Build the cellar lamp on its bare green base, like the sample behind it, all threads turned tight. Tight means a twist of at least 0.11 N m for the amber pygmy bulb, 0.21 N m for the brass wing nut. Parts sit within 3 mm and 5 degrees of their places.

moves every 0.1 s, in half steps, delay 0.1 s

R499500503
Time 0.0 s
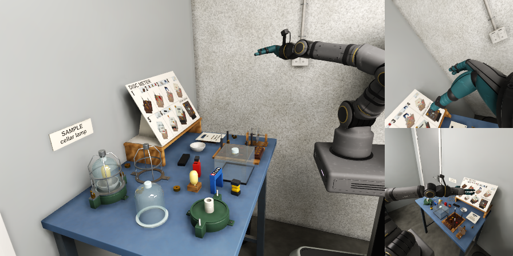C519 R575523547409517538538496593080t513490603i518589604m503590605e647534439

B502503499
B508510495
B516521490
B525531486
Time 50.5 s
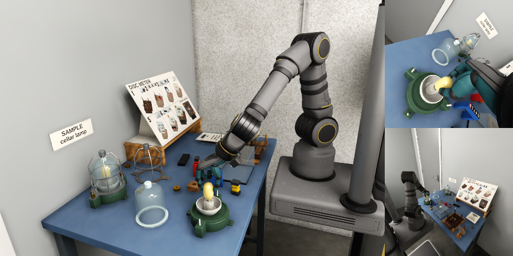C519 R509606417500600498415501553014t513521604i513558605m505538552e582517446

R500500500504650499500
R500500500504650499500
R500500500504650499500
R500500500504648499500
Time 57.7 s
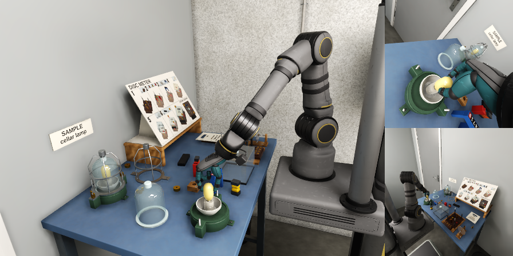C519 R509607417501600499406501534014t514521604i513558606m506538553e586516447

R499500498503648501500
R501500497503650501500
R502500499502650499500
R502500499502652499500
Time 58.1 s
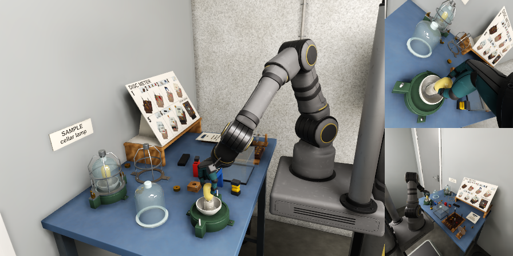C519 R509607417499600499460501592015t513520604i513557606m506538553e571523439

R502500499502650499500
R499500498502638499500
R500500500500620500500i501486496
R500498500499570498500t501506499i500493498
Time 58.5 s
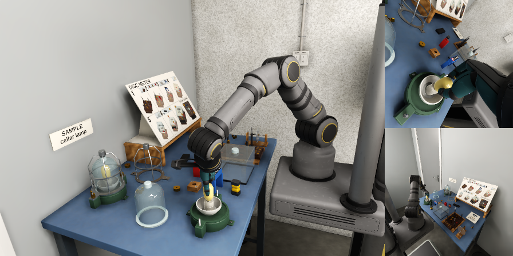C519 R509607417499600500538500593015t514520604i513557606m506538553e559532434

R500498500499508498500t499500500i501500500
R500498500500442500500t500499500i501501500
R500500500500396500500t500498500i501501500
R501498502500368500500t500497500i500501500
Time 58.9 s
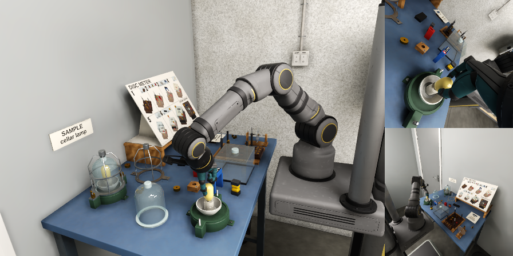C519 R509607417500600500541500591017t514519605i513560606m506538553e561531434

R501498502500356500500t500496500i500502500
R501498502500350500500i500506500m500499504
R501498502500350500500t500498500i500504499m500498506
R501498502501350502500m500499507
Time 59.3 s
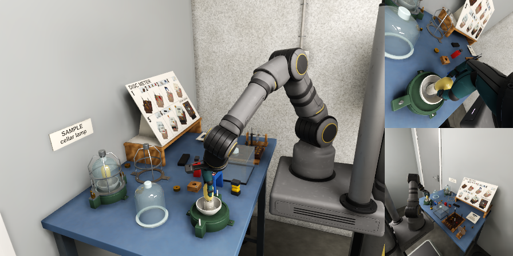C519 R508607417500600499464501593022t513515605i513563606m506537555e574521440

R503498501501350502500m500500505
R503500501500356500500i500499500m500501504
R503500501500364500500
R503500501500378500500
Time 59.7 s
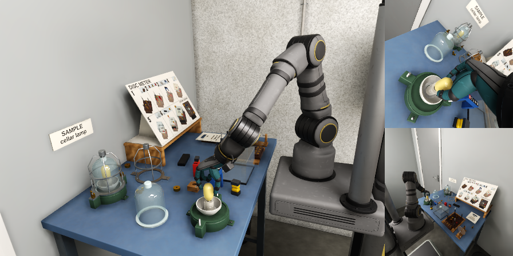C519 R509607417500600500407500537023t513515605i513564605m506536561e588515448

R501498502498402501500
R498496501498426501500
R496496501499444503500
R496498501499452503500
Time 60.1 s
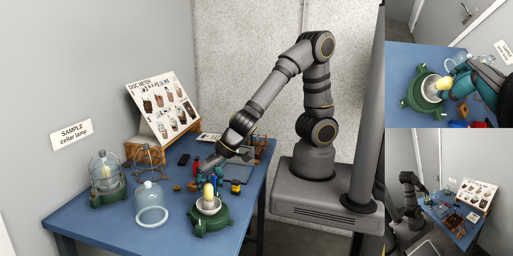C519 R509607416501600500401501485023t513515605i513563605m506537562e592514450

R499500503501454502500
R499500503500454500500
R499500503500448500500
R498498501498438501500
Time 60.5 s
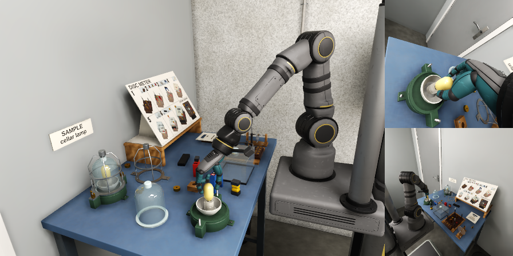C519 R509607417501600500408501460023t513515605i513563605m506537562e591514451

R497496499498430501500
R497496497497426503500
R497496499497412503500
R498498501498388501500
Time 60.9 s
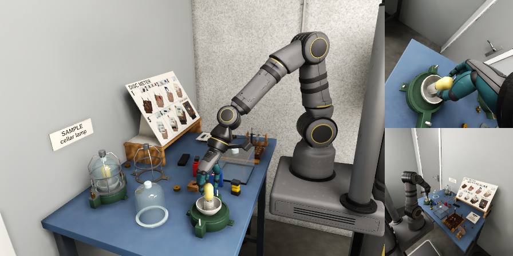C519 R509607417501600500429500430023t513515605i513563605m506537562e586515453

R499498503498368501500
R499500503498356501500
R499500504498352501500
R501500504500350500500t500501500
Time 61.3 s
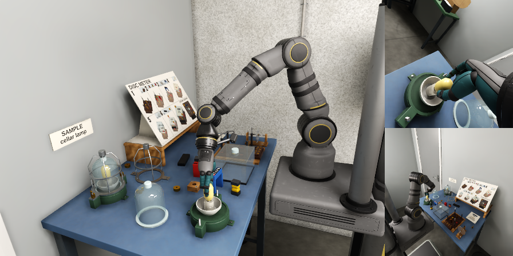C519 R509607416500600500493500400022t513515605i513563605m506537562e571521457

R501500504500350500500t500505500i500495500
R501500504500352500500
R499500504500364500500t500505500e426564467
R499500503500382500500t499500500i500495500
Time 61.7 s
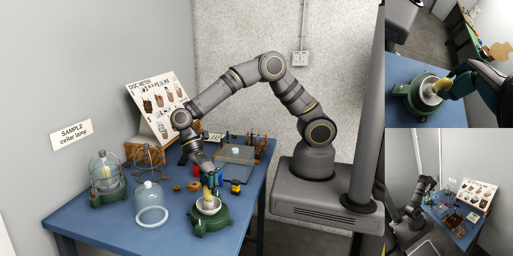C519 R509607416500600500569500428017t514518605i513559605m506537562e556532455

R501498502502414499500t499501500i500499500
R503498501502450499500t500506499i501494499m500500499
Rt500512497i501489497m500500497
Rt501514496i502487496
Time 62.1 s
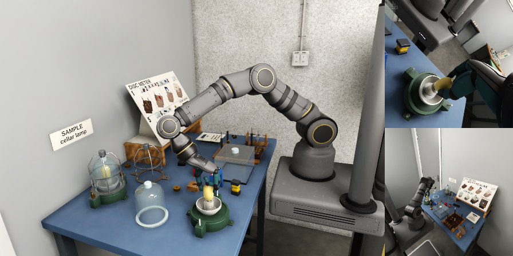C519 R509607417500600500594500466015t513519605i513558605m506537562e551536451

R501498502m500500497
Rt501514497i502487497m500500497
R501498502500506500500t501517495i502484495
R501498502500530500500t502523493i503478492m500500497
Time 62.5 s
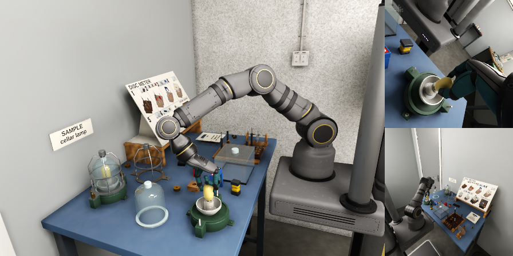C519 R509607416500600500594500467014t513520604i513557605m506537557e551536451

R501498502500560500500t502524492i503477491
R501498502498596501500m500500498
R501498502498624501500i503477492m500500498
R501498502498640501500
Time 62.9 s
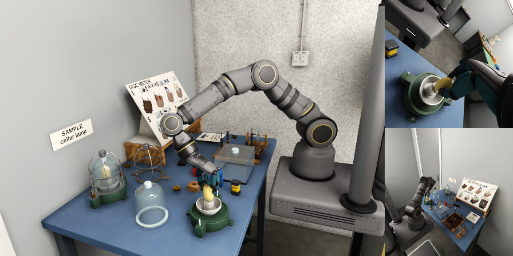C519 R509607416500600500572500430014t513520604i512557605m506537555e556531455

R501498502499646498500
R501498502499646498500i504478492m500501499
R501498502499648498500
R501498504500648500500
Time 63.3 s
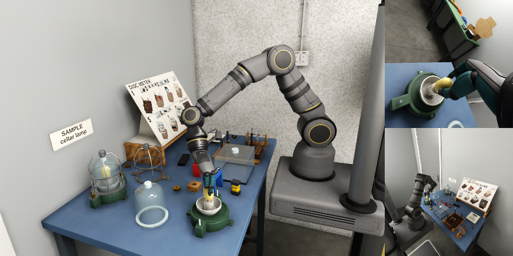C519 R509607416501600500499500400014t512520604i513556605m506538553e571521457

R501498504500644500500
R501498504500626500500
R501498504500606500500
R503500503500592500500
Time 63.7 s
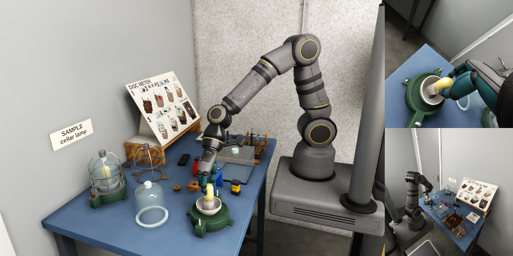C519 R509607417501600500432500427014t511521604i514557605m506538553e586515453

R503498501501578502500
R503498501501564502500
R502498499501552502500t505522492
R502498499500544500500
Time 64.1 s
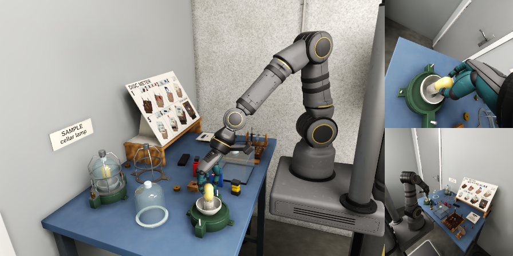C519 R509608417500600500408500460013t512522604i514558605m506538553e591514451

R502498499500542500500
R502498499500542500500
R500498500502548499500
R500500500502564499500
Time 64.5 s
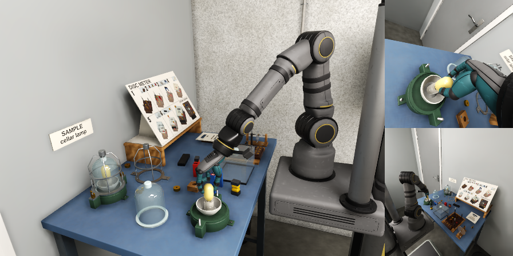C519 R509608417501600498401500483013t513522604i513558605m506538553e592514450

R500498500503584501500
R500498500503604501500
R498498501503622503500
R498498501504634501500
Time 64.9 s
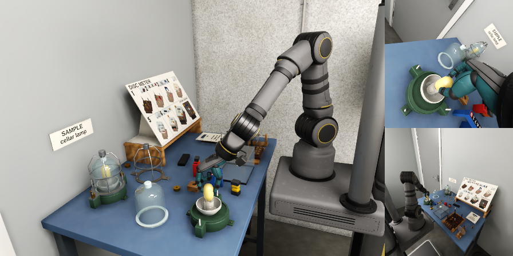C519 R509608417501600498406501535013t514522604i513558605m506538553e587515447

R498498501504642501500
R500498500504646499500
R500498500504648499500
R500498500504642499500
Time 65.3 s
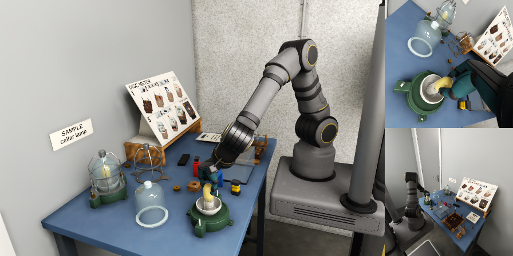C519 R509608417499600499459501591014t513522604i514558605m506538553e573521440

R500498500504624499500
R500498500502606499500
R501498502500590500500t508523493i502476491
R501498502500582500500
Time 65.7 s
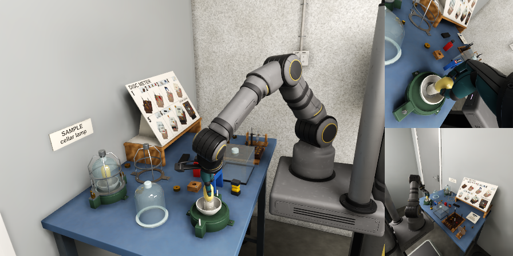C519 R509608417499600500522500598013t509522604i514557605m506538553e563530435

R503498501499576498500
R498498501500566500500t511523492
R496498501500546500500
R495498504500524500500
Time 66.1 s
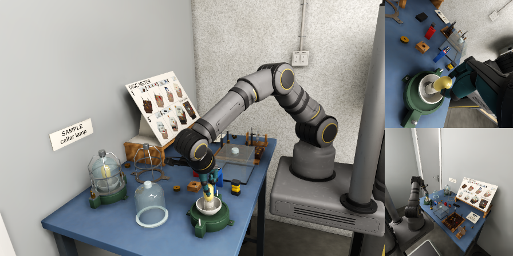C519 R509608416500600500556500583011t508523604i512556605m506538553e558534434

Rt513522493i504478492
hold
hold
R499500503500500500500
Rt513521492
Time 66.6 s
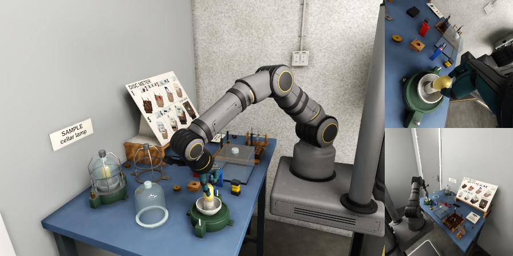C519 R510608416500600500560499580011t509524604i514556605m506538553e557534434

hold
hold
hold
hold
Rt506511497i501488496
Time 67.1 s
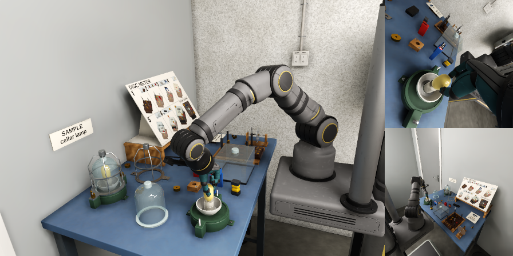C519 R510608415501600500560499580010t512524604i514556605m506538553e557534433

Rt500501500i500499500
Rt500499500i500501500
Rt501499500i501501500
Rt502498500i501502500
Rt502498500
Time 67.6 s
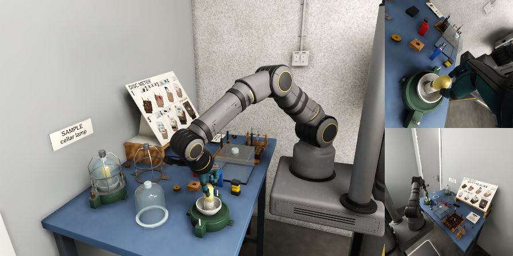C519 R510608416501600500560499580014t510522604i514559605m506538553e557535433

Rt502493500i500506500m500499503
Rt502493500i499507500m500499506
Rt502494500i499505500m500498506
Rt501498500i499500500m500500505
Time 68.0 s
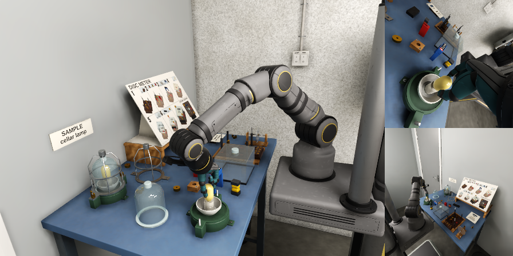C519 R510608416500600500560499580023t513515604i513565605m506536558e557535434

Rm500500504
hold
hold
R498484505498488501500t500498500i500503500
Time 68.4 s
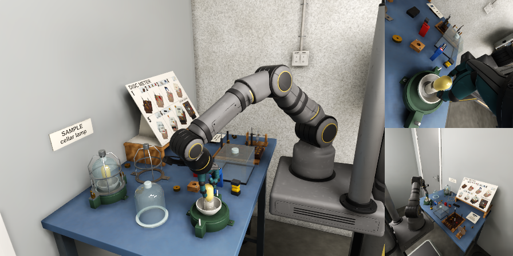C519 R510608416500600500560499580023t513514604i513563605m506536562e557534434

R492468507499472503500t500501500i500501500
R484450508499452504500i500499500
R474444510501438508500i500499500
R452450513499430515500i500499500
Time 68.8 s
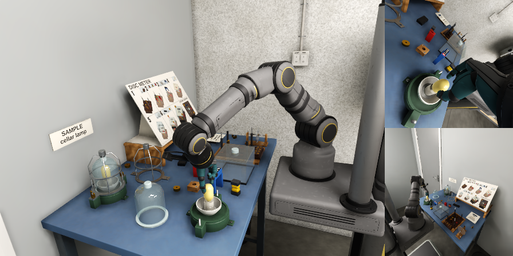C519 R507602417498600500542501591022t513515604i513564605m506536562e561531434

R427460520498426524500
R406470523498424529500
R397476527497424533500
R393478528495424534500
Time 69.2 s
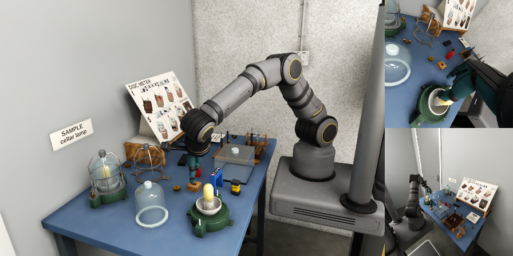C519 R494596420485599495501505600022t513515604i513564605m506536562e565526438

R393480528496424536500
R395480527495426534500
R401482525495432534500
R417484524495442527500
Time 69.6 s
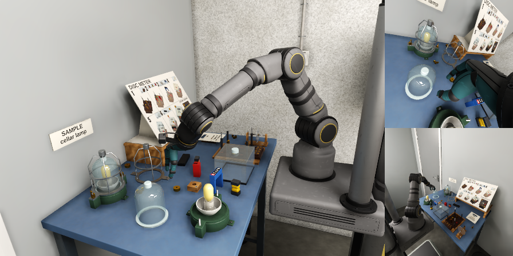C519 R476593423472595484460504592022t513515604i513564605m506536562e568523442

R437488519497456522500
R462492514498472513500
hold
hold
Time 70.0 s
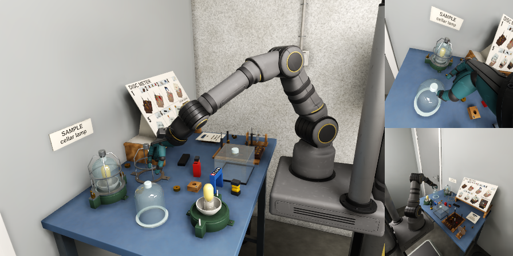C519 R468592425467592477443500582022t513515604i513564605m506536562e569523445

hold
hold
R493516498
R489532493
R483546489
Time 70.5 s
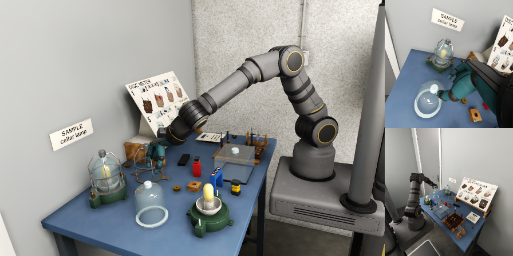C519 R468592425467591477442500582022t513515604i513564605m506536562e567524445

R483548489t500502500i500497500
R483546489t500503500i500496500
R485540493t500511499i501489498m500500499
R490528495t500501500i500498500m499500500
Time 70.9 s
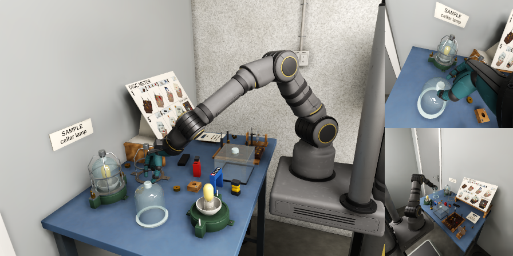C519 R465600423467592477442500582019t513517604i513561605m506536562e563527442

Ri500502500
Rm500500501
hold
R501500502
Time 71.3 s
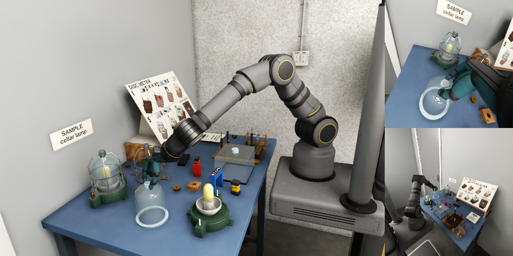C519 R464603422467591477442500582018t513518604i513561605m505536562e562528442

hold
Rt500505500i500496500
Rt500504500
Ri500496500
Rt500504500i500496500
Rt499503500i500496500
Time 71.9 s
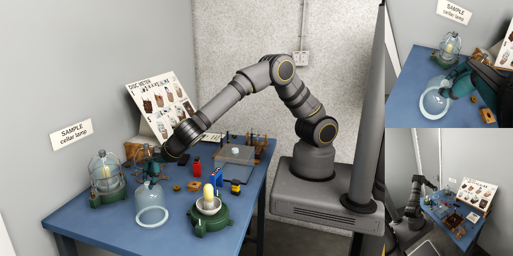C519 R464603422467591477442500582012t513522604i513556605m506536562e562528442

Rt499503500i500496500
Rt500499500i499500500
Rt500503499i500496499m500500499
Rt500507498i501492498m500500498
Rt501511497i502490497m500500497
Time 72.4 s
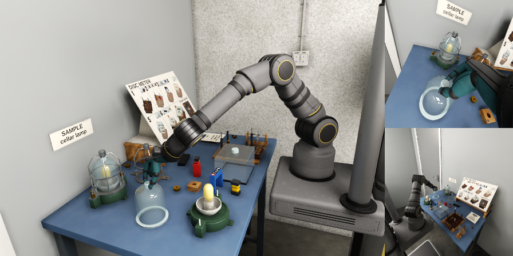C519 R464603422467591477442500582010t513523604i513555605m506536562e562528442

Rm500500497
Ri501490497m500500497
Rm500500497
hold
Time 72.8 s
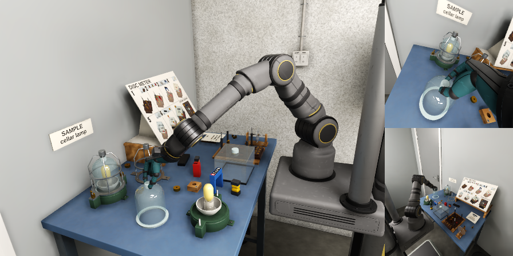C519 R464603422467591477442500582008t513524604i513553605m506537558e562528442

Rm500500497
hold
R501498502
R501490502m500500498
R503480501
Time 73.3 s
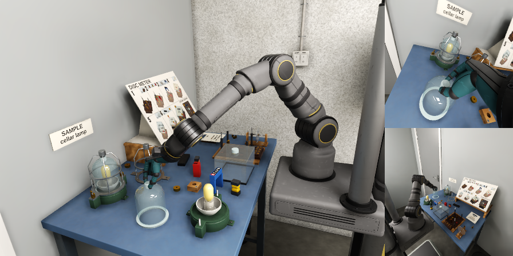C519 R464603422467591477442500582008t513524604i513553605m506537555e562528442

R507466502
R515452501m500501499
R525434499
R538418499
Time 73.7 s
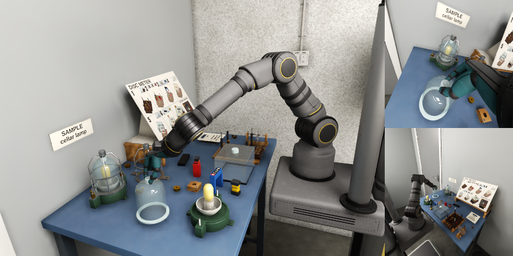C519 R466596422467591477442500582009t513524604i513553605m506537553e565525443

R550404497
R563396496
R575394494
R585396493
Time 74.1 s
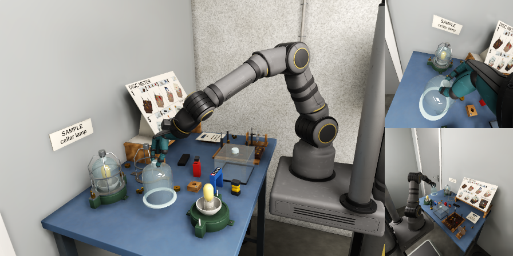C519 R475581421467591477442500582009t513524604i513553605m506538553e576519446

R597406490
R605422490
R609444490
R607468489
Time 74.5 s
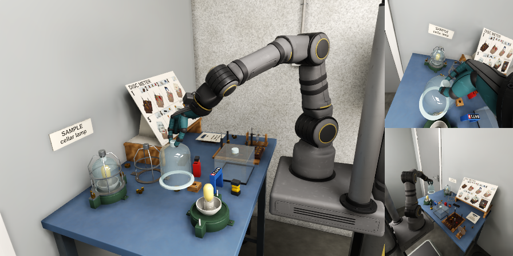C519 R491567419466591477442500582009t513524604i513553605m506538553e591515449

R597496490
R585520493
R566542495
R548558497
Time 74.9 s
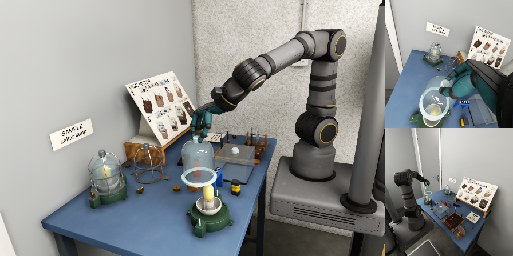C519 R505569418466591477442500582009t513524604i513553605m506538553e602514452

R529568498
R515572501
R505564502
R501556502
